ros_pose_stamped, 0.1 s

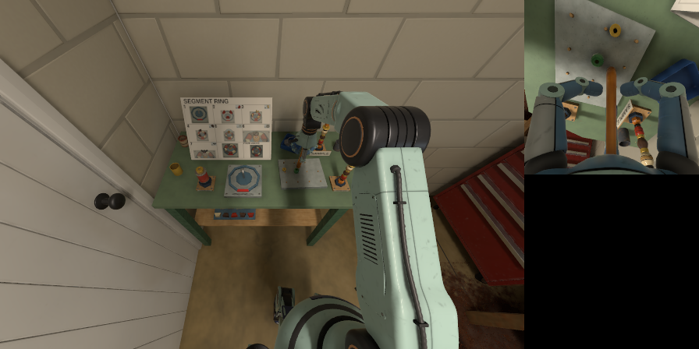R 606 137 101, 0 1 -100, 100 2 0, 28, tips 0 -22 133, 19 11 133, -19 11 133. Base. Camera 43 223 713, 57 10 -82, 18 -98 0
pose: {position: {x: 0.6059, y: 0.1368, z: 0.1007}, orientation: {x: -0.700, y: -0.714, z: -0.002, w: 0.003}}
gripper: {position: 0.0285}
thumb: {thumb_x: 0.0000, thumb_y: -0.0224, thumb_z: 0.1330}
index: {index_x: 0.0192, index_y: 0.0109, index_z: 0.1326}
middle: {middle_x: -0.0192, middle_y: 0.0111, middle_z: 0.1329}
base: {forward: 0.0000, left: 0.0000, turn_left: 0.000}

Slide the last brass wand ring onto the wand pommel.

pose: {position: {x: 0.6059, y: 0.1368, z: 0.1109}, orientation: {x: -0.700, y: -0.714, z: -0.002, w: 0.003}}
gripper: {position: 0.0291}
thumb: {thumb_x: 0.0000, thumb_y: -0.0231, thumb_z: 0.1328}
index: {index_x: 0.0198, index_y: 0.0113, index_z: 0.1323}
middle: {middle_x: -0.0200, middle_y: 0.0113, middle_z: 0.1326}
